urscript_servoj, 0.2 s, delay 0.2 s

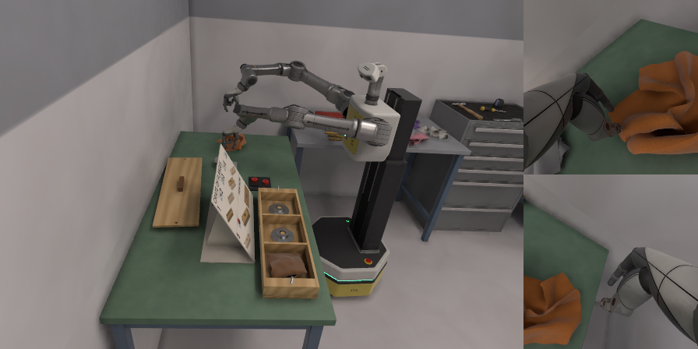R joints 93 70 -88 71 -95 58 -143, 763 -374 171, -1 0 -100, 98 -21 -1, 15, tips 15 29 134, 16 73 135, 7 47 80, -11 43 71. L joints 99 4 -98 34 -94 55 -125, 769 -165 26, -2 0 -100, -100 4 2, 14, tips 15 -29 135, 17 -72 135, 7 -47 80, -11 -44 71. Torso joints 607. Base. Camera 814 1566 866, -12 -85 -51, -99 10 7
servoj([1.6290, 1.2249, -1.5362, 1.2433, -1.6503, 1.0207, -2.4918]) # right
rq_move(218) # right
set_thumb([0.015, 0.029, 0.134]) # right
set_index([0.016, 0.073, 0.135]) # right
set_middle([0.007, 0.047, 0.080]) # right
set_ring([-0.011, 0.043, 0.071]) # right
servoj([1.7267, 0.0777, -1.7102, 0.5951, -1.6490, 0.9552, -2.1770]) # left
rq_move(221) # left
set_thumb([0.015, -0.029, 0.135]) # left
set_index([0.017, -0.072, 0.135]) # left
set_middle([0.007, -0.047, 0.080]) # left
set_ring([-0.011, -0.044, 0.071]) # left
set_torso([0.607])
set_base([0.000, 0.000, 0.0000])

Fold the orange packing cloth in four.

set_middle([0.007, 0.047, 0.079]) # right
servoj([1.7204, 0.0629, -1.7111, 0.5716, -1.6489, 0.9572, -2.1783]) # left
set_ring([-0.011, -0.044, 0.072]) # left
set_base([0.000, 0.000, -0.0005])
